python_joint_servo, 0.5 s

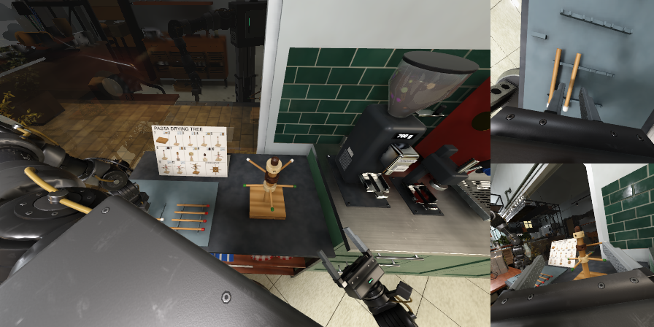R joints 22 55 -89 117 36 25 -144, 372 -130 1092, 48 84 24, 87 -50 0, 110. L joints 56 87 -121 102 -29 -17 35, 185 609 870, -4 8 -100, 90 44 0, 28. Torso joints 916. Base. Camera 119 37 1609, 58 31 -75, 47 -88 0
right.servo_j([0.388, 0.955, -1.550, 2.039, 0.622, 0.439, -2.515])
right.gripper.move(0.110)
left.servo_j([0.984, 1.521, -2.105, 1.782, -0.514, -0.291, 0.607])
left.gripper.move(0.028)
torso.move(0.916)
base.move(0.000, 0.000, 0.000)

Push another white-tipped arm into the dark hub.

left.servo_j([0.897, 1.419, -2.136, 1.679, -0.397, -0.270, 0.626])
